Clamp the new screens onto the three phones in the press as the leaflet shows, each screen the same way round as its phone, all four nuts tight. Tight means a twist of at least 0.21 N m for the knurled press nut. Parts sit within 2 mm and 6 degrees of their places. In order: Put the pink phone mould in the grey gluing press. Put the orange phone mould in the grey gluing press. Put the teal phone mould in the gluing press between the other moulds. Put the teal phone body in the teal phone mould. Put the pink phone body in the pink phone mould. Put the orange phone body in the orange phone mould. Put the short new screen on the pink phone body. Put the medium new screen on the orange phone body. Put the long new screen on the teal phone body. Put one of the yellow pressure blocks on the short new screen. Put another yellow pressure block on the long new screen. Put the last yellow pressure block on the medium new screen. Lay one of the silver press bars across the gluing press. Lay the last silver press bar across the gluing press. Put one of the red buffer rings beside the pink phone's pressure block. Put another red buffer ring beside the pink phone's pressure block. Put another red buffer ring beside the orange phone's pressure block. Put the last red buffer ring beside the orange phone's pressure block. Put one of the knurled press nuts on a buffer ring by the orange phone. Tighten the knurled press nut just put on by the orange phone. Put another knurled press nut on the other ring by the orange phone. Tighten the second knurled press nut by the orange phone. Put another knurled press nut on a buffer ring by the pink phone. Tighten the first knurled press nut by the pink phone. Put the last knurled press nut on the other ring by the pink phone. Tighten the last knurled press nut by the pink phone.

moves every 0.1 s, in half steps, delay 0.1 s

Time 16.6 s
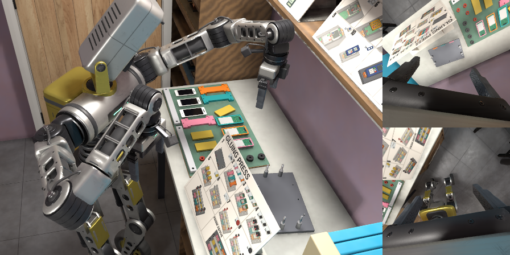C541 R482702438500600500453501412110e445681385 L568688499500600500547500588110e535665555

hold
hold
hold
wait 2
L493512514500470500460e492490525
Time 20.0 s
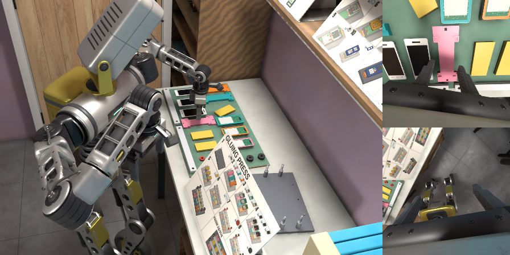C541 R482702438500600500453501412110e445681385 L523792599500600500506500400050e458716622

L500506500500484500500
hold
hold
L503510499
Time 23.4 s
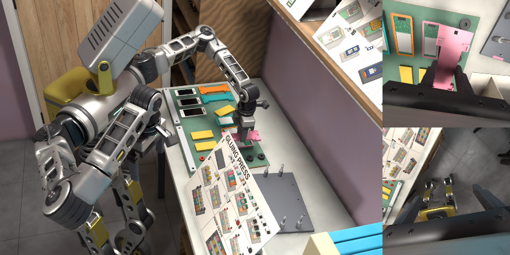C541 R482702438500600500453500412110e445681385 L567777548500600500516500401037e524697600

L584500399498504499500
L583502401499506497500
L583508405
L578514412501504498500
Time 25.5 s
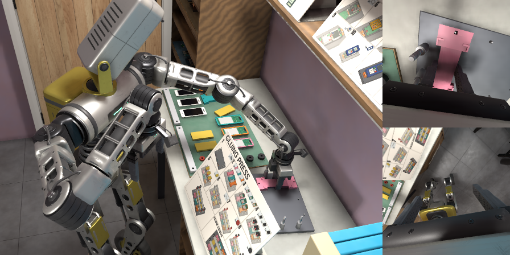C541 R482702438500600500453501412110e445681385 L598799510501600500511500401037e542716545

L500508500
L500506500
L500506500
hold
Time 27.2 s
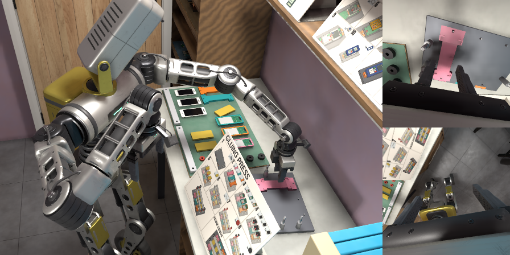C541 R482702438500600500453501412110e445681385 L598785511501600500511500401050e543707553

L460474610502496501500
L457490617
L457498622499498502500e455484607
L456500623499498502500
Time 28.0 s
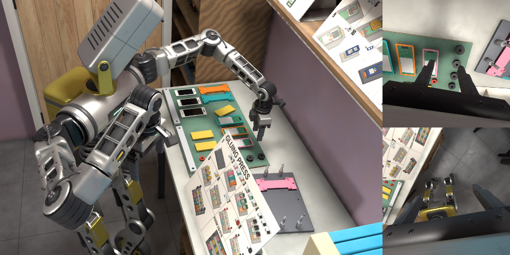C541 R482702438500600501453501412110e445681385 L581778559501600500515500401050e525699599

L458500620500496500500
L458500620
L457500622500498500500
L457502622501496503500
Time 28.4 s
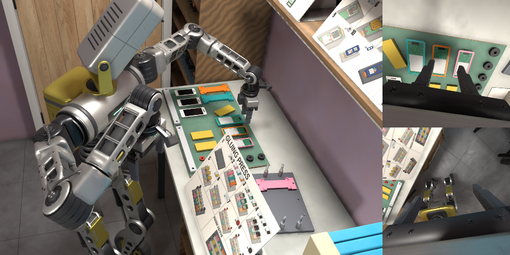C541 R482702438500600500453501412110e445681385 L572778585501600500517500401050e508702613

L457502622e429518529
L458500620500498500500
L458500620500498500500
L457500622502496501500
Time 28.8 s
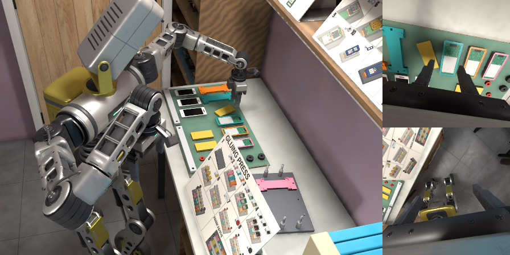C541 R482702438500600500453501412110e445681385 L562778611500600499519499402050e493705620

L458502620
L458506620500496500500e470510505
L459512618e481512502
L461522608502498501500e496510498
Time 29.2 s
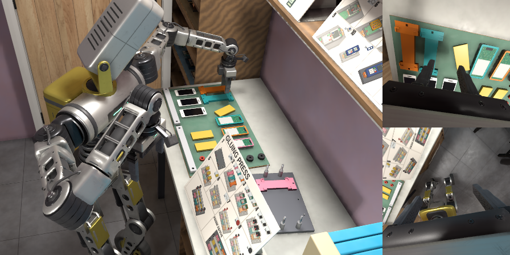C541 R482702438500600500453501412110e445681385 L553779637500600499521499402050e484707623

L467530597502498501500
L475540577500496500500
L483548552
L491546531503498499500
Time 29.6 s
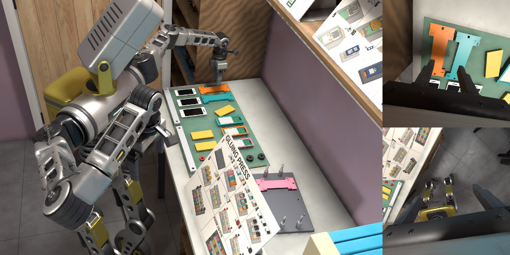C541 R482702438500600500453501412110e445681385 L545785658500600499524499403050e487709622

L497538514
L500526504
L502512501
hold
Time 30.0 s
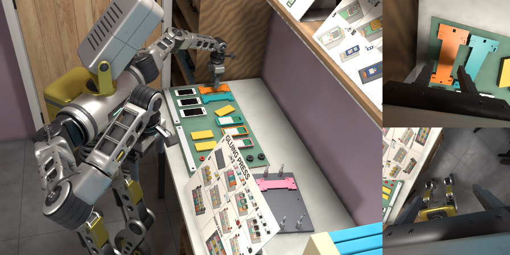C541 R482702438500600500453501412110e445681385 L544794662500600500524500403050e492711620

hold
hold
L500508504e489534495
L500522500e489562490
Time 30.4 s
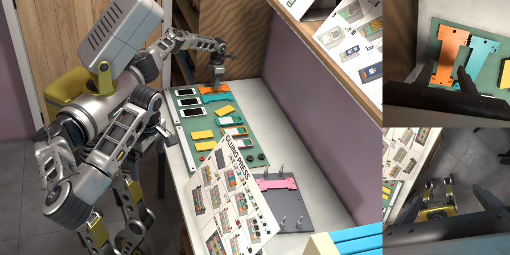C541 R482702438500600500453501412110e445681385 L544794662500600500524500403050e492711620

L502534496e499558484
L501532498e508544484
L500524500e507532486
L500516500e505520489
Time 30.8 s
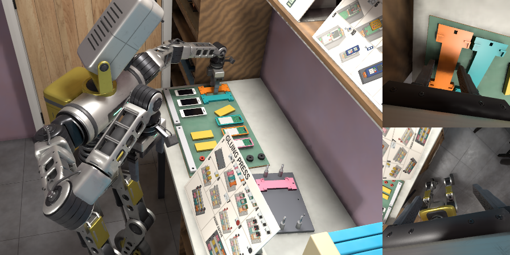C541 R482702438500600500453501412110e445681386 L544800662500600500525500403050e492723617

L500508500
hold
hold
L503498499500500500479
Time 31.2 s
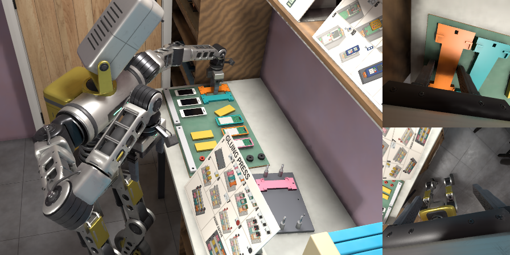C541 R482702438500600500453501412110e445681385 L544802662500600500524500403050e493726616

hold
L500500500
hold
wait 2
L500480500
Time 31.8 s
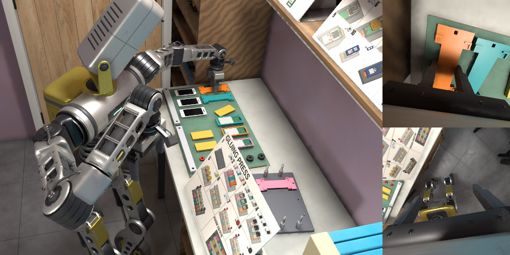C541 R482702438500600500453501412110e445681385 L544802662500600500525500403037e493725616

L501454498e476488512
L504430491500498500500
L510418480500496500500
L523422454500494500500
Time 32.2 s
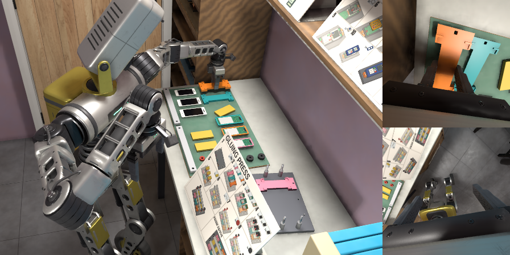C541 R482702438500600500453500412110e445681385 L544793661500600500525500403037e489723618

L536438429500494500500
L542460412500494500500e495498502
L548474405499494502500e511502496
L549486402497492501500e522498496
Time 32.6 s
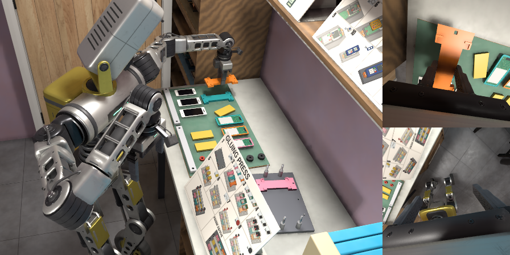C541 R482702438500600500453500412110e445681385 L551779648500600501529501404037e484719620

L550492400498492499500e530492495
L549496402498494499500
L550498404498494499500e543462495
L548498410500494500500e553444493
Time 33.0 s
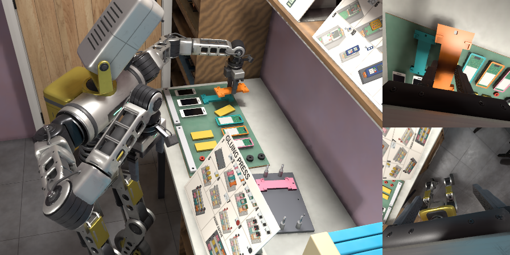C541 R482702438500600500453500412110e445680385 L562777627500600501534501406037e490717619

L542500416500494500500e553440489
L533500429498494499500e547454486
L526500444498494499500e538468486
L515500470
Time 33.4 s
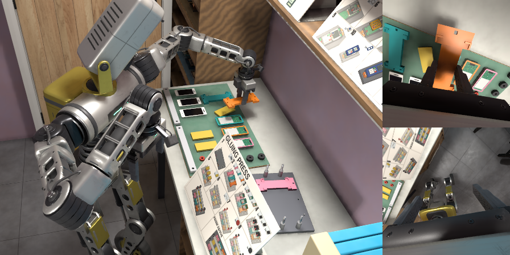C541 R482702438500600500453500412110e445680385 L571777609500600501539501408037e501706617

L507498490
hold
hold
hold
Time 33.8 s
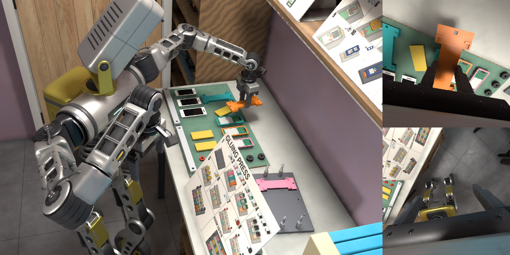C541 R482702438500600500453500412110e445680385 L573777605500600500540500408037e504704616

B500500499
B500500492
B500500478
L501500498 B500500462
R499500497 B500500449
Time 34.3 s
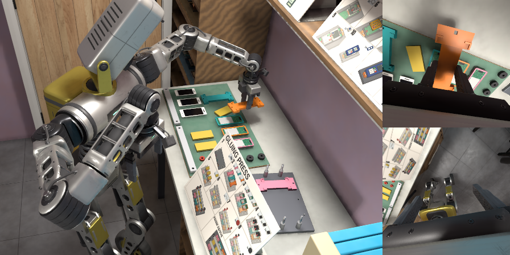C541 R480702437500600500450500413110e441680385 L576777601500600500537500407037e507704614

L502500496 B500500439
R498500499 B500500432
R498500499 L501498498 B500500428
B500500430
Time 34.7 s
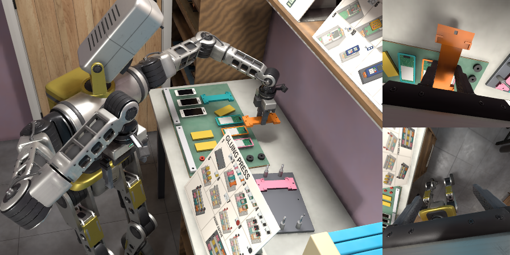C541 R467702429500600500436500423110e420681385 L590777574500600500521500402037e525703598

B500500435
B500500443
B500500455
L500500502 B500500469
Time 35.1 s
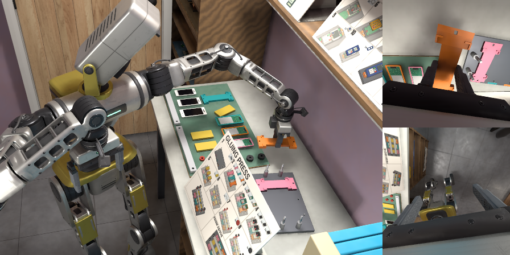C541 R451702424501600500422501437110e396681390 L600777541500600500501500400037e541703578

B500500485
R502500502 L500500504
hold
R502500500
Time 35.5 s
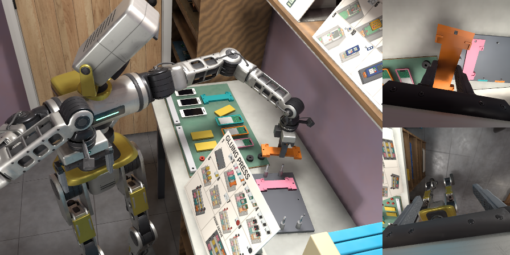C541 R446702423501600500418501442110e389681392 L602777532500600500495500400037e545704572

hold
hold
hold
L500500474500496500500
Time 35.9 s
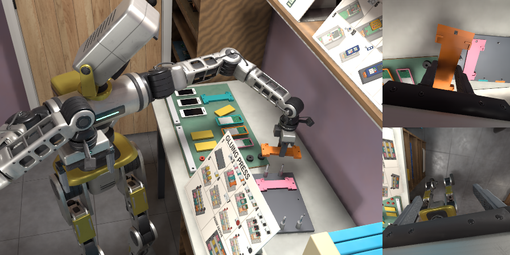C541 R446702423500600500419500442110e390680392 L602777532500600500495500400037e545704572

L500498444500494500500
L501498418500494500500
Re502500500 L499500404500494500500e534484438
L499500394500492500500
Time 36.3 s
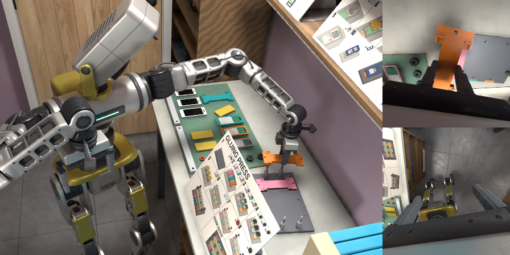C541 R446702423500600500419500442110e390680392 L602777519500600500499500400037e549700566

L499502390500492500500
L503498388498492498500
L499502392500492500500
L499506392500494500500
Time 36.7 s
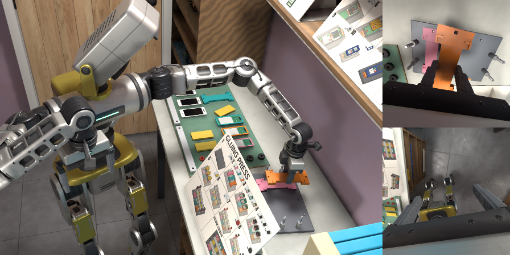C541 R446702423500600500419500442110e390681392 L602778495500600500505500400037e556698549

L501514396500494500500
L501538418498494500500
L500560446
L500570476500498498500
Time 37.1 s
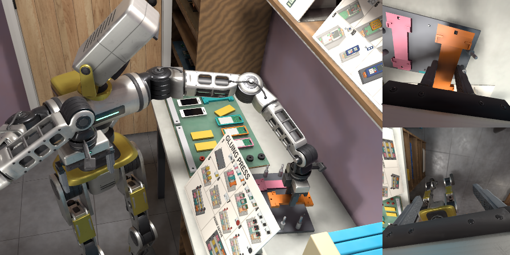C541 R446702423500600500419501442110e390681392 L602784476499600500510500400037e559701528

L500566492
L502554500
L502538502
L500520502
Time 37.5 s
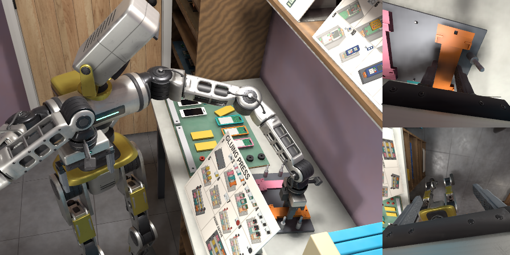C541 R446702423500600500419500442110e390681392 L602797474500600500510500401037e558708521

hold
hold
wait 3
L500500500
L498502500498500502500
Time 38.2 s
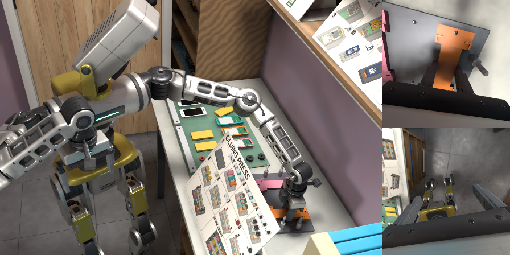C541 R446702423500600500419500442110e390681392 L602798474500600500510500401037e558710520

L498506500
L500506502
L500506500
L500506498
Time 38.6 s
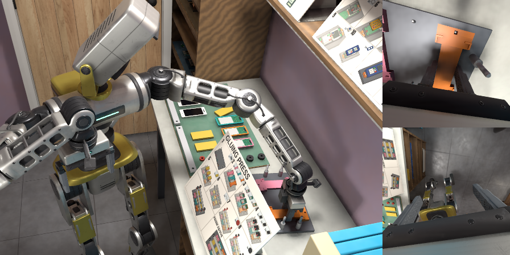C541 R446702423500600500419500442110e390681392 L602799474499600499510499401037e558710520

L500506498
L500506500
hold
hold
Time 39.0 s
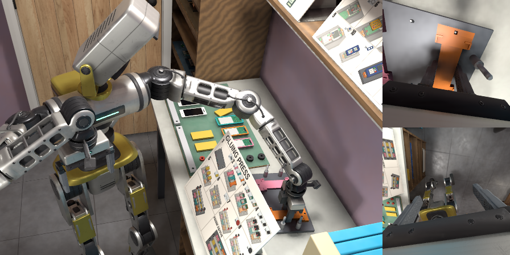C541 R446702423500600500419500442110e390681392 L602801474500600499510499401037e558711519

hold
L500500500500500500510
L500500500500500500506
hold
hold
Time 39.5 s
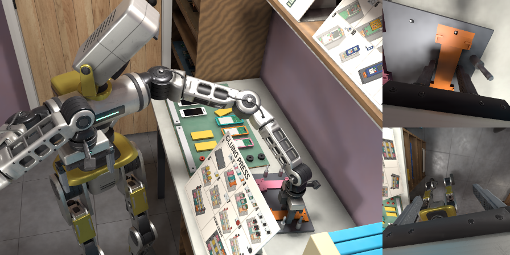C541 R446702423500600500419500442110e390681392 L602801474500600499510499401043e558711519

L500490500
L500470500
L500442500
L500418500e508450524
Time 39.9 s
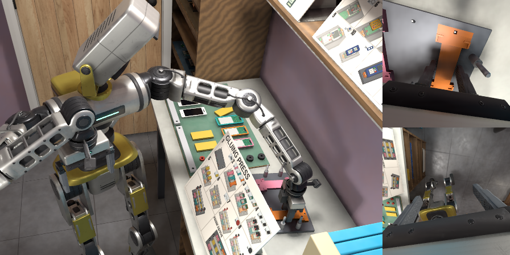C541 R446702423500600500419500442110e390681392 L602798474500600499510499401043e558710521

Re500500500 L498402510500500500507e506442538
L492392528500498500500
L482400558
L471424590502498502500
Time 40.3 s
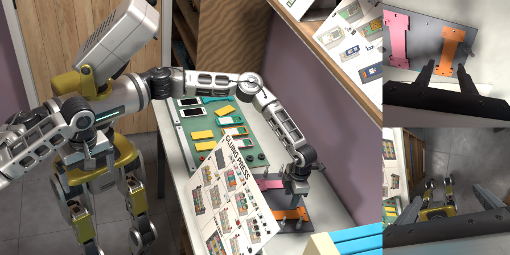C541 R446703423500600500419501442110e390681392 L601778476500600499511499401050e559698530

L465454612502498502500
L461474622500496502500
L459486626
L459496628502498502500
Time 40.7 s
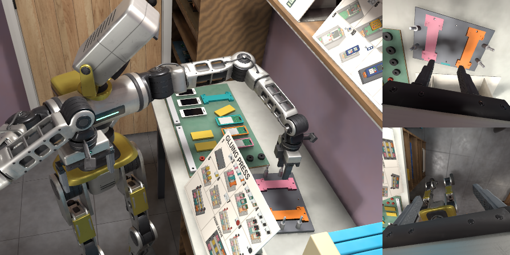C541 R446702423500600500419501442110e390681392 L594766498500600499513499401050e554697557

L461500628502498500500
L461502628e417552597
L459502628502498502500e411556583
L459502628502496502500e408548571
